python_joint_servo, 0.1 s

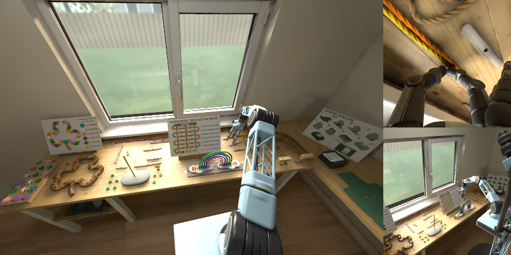R joints 34 71 11 51 -2 61 -166, 855 -397 29, 4 16 -99, -73 67 8, 0, tips 0 -13 176, 30 125 157, 0 8 176, -30 125 157. Torso joints 504. Base. Camera 23 188 905, 75 -14 -65, -19 -98 0
arm.servo_j([0.591, 1.241, 0.193, 0.894, -0.029, 1.056, -2.902])
arm.gripper.move(0.000)
arm.move_thumb(0.000, -0.013, 0.176)
arm.move_index(0.030, 0.125, 0.157)
arm.move_middle(0.000, 0.008, 0.176)
arm.move_ring(-0.030, 0.125, 0.157)
torso.move(0.504)
base.move(0.000, 0.000, 0.000)

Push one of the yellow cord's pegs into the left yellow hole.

arm.servo_j([0.576, 1.265, 0.192, 0.850, -0.030, 1.073, -2.892])
arm.move_thumb(0.000, -0.012, 0.176)
arm.move_index(0.030, 0.124, 0.157)
arm.move_middle(0.000, 0.007, 0.175)
